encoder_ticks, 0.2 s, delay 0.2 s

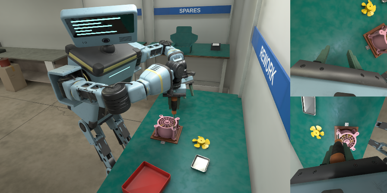R joints 117 8 -85 86 -84 93 139, 471 31 225, -1 4 -100, -87 -49 -1, 29. L joints 95 87 -85 132 -109 55 23, 418 340 126, 43 -22 -87, -46 -89 0, 55. Torso joints 450. Base. Camera 853 -707 751, -53 69 -49, 81 58 -6
3374,2142,1078,3025,1092,3112,3626,29,3126,3038,1080,3551,806,2669,2305,55,450,0,0,2048

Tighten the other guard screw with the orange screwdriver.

3374,2131,1092,3001,1104,3141,3361,0,3126,3038,1080,3551,806,2670,2305,55,450,0,0,2048
